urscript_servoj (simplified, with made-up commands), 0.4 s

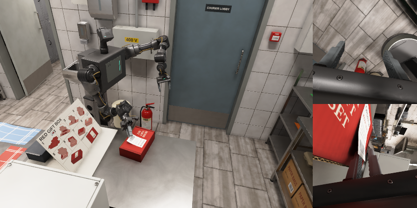R joints 11 -8 -3 123 68 -35 25, 525 -421 979, 68 -67 -30, 42 3 91, 14. L joints 112 27 -110 114 -70 2 -53, 526 181 1033, 21 -4 -98, -73 -67 -13, 80. Torso joints 767. Base. Camera 1067 -1271 1930, -32 76 -57, 91 41 4
right: servoj([0.1880, -0.1385, -0.0555, 2.1517, 1.1948, -0.6170, 0.4324])
right: rq_move(222)
left: servoj([1.9468, 0.4752, -1.9254, 1.9810, -1.2230, 0.0323, -0.9225])
left: rq_move(69)
set_torso([0.767])
set_base([0.000, 0.000, 0.0000])

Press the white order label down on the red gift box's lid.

right: servoj([0.1601, -0.1517, -0.1589, 2.2511, 1.3280, -0.5712, 0.3223])
left: servoj([1.9476, 0.4760, -1.9251, 1.9823, -1.2232, 0.0325, -0.9219])
set_base([0.000, 0.000, 0.0002])
